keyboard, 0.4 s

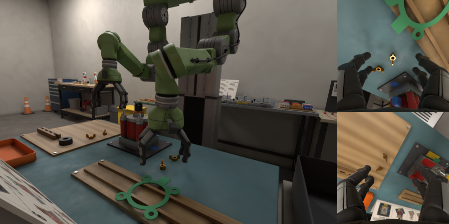R -241 119 693, 0 100 -9, 99 -1 -10, 96, tips 19 -57 147, 18 56 147, -18 56 147, -18 -55 147. L -6 217 444, -3 99 14, -98 0 -19, 100, tips 19 58 147, 18 -58 147, -18 -58 147, -18 58 147. Base. Camera 263, 1 20 98, 100 -3 0

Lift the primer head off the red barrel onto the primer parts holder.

R> d40 r41 s22 i2 e12 l1 z5 L> z14 thumb 0 1 0 index 0 -1 0 middle 0 -1 0 ring 0 2 0
